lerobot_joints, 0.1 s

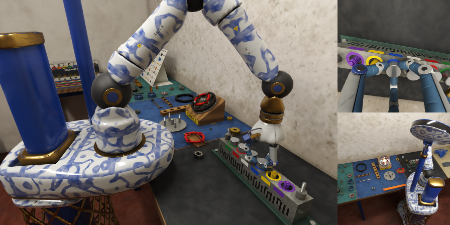R joints -15 39 -25 108 24 39 -114, 504 -38 97, 0 -1 -100, 1 100 -1, 25, tips 0 -21 144, 18 10 144, -17 10 144. Torso joints 577. Base. Camera 216 -542 509, 0 91 -41, 100 -2 -4
{"j1.pos": -15.2, "j2.pos": 38.7, "j3.pos": -25.2, "j4.pos": 108.1, "j5.pos": 24.4, "j6.pos": 38.5, "j7.pos": -113.9, "grip.pos": 18, "thumb_x.pos": 0.0, "thumb_y.pos": -21.1, "thumb_z.pos": 143.8, "index_x.pos": 17.9, "index_y.pos": 10.1, "index_z.pos": 143.5, "middle_x.pos": -17.4, "middle_y.pos": 10.2, "middle_z.pos": 143.6, "t1.pos": 577.5, "forward.pos": 0.0, "left.pos": 0.0, "turn_left.pos": 0.0}

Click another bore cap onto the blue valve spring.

{"j1.pos": -15.2, "j2.pos": 38.8, "j3.pos": -25.2, "j4.pos": 108.0, "j5.pos": 24.2, "j6.pos": 38.7, "j7.pos": -113.8, "grip.pos": 7, "thumb_x.pos": 0.0, "thumb_y.pos": 7.8, "thumb_z.pos": 126.7, "index_x.pos": -18.1, "index_y.pos": -10.3, "index_z.pos": 115.5, "middle_x.pos": 17.8, "middle_y.pos": -10.2, "middle_z.pos": 115.1, "t1.pos": 577.4, "forward.pos": 0.0, "left.pos": 0.2, "turn_left.pos": 0.0}
